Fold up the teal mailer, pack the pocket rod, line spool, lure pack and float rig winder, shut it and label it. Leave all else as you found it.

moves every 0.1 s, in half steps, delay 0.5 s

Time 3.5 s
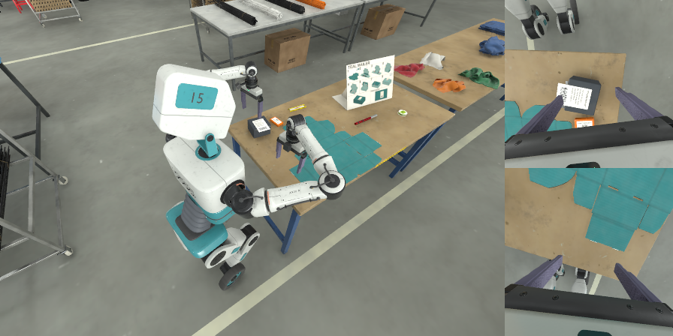C552 R542709425500600500568501426128e564653354 L495699520500600500432500573128e422643506

hold
R500496500 L500496500
R500486500e500486500 L500486500e500486500
R500470500e500470500 L500470500e500470500
R500458500e500460500 L500458500e500460500
R500450500e498456501 L500450500e502456499
R500452500e498456501 L500452500e502456499
R500458500e500458500 L500458500e500458500
R500460500e500458500 L500458500e500458500
R500460500e500460500 L500460500e500458500
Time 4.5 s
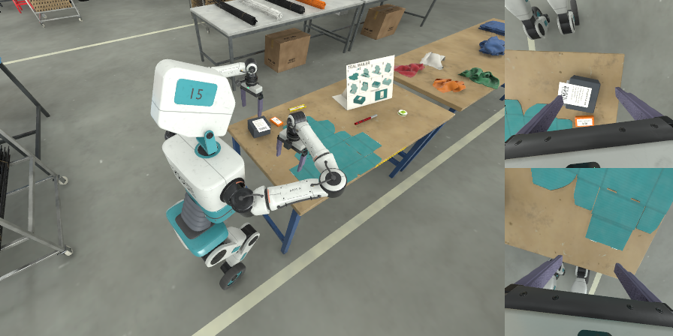C552 R542703425500600500568501426128e564647354 L495693520500600500432500573128e422637506

R500460500e500460500 L500462500e500460500
R500460500e500460500 L500460500e500460500
R500462500e500460500 L500460500e500460500
R500462500e500462500 L500460500e500460500
R500462500e500462500 L500462500e500462500
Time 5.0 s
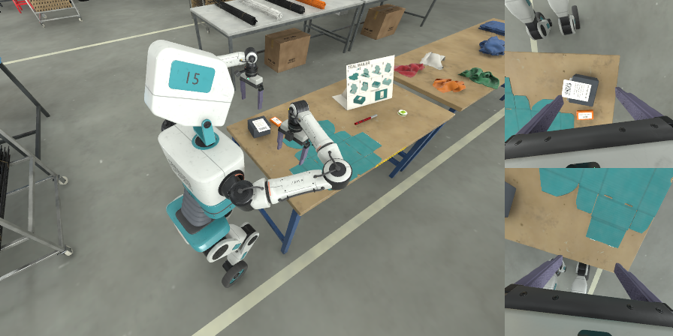C552 R542690425500600500568501426128e564635354 L495680520500600500432500573128e422625505

R500468500e500464500 L500468500e501464502
R500480500e502472499 L500482500e499472503
hold
L500500500
R500500500
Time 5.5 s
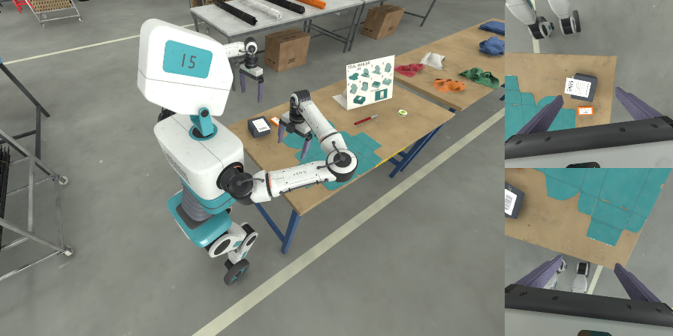C552 R542679425500600500568501426128e564624354 L495669520500600500432500573128e422614505

hold
hold
R500502496500532500500 L493508488500468500500
R498508490500564500500 L486516473500436500500
R499510485500574500500 L482516468500426500500
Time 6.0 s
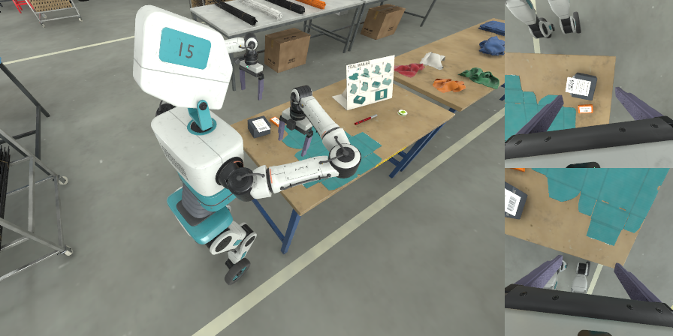C552 R542677425500600500568501426128e564620354 L495667520500600500432500573128e422610506

R500510487500574500500 L484516468500426500500
R500508489500574500500e497490486 L484518468500426500500e478490500
R500508487500572500500e497488486 L484518470498426501500e480488497
R498508488500572500500e499494485 L484516468497426499500e480492497
R500510487500574500500e499496485 L482518468500426500500e480494499
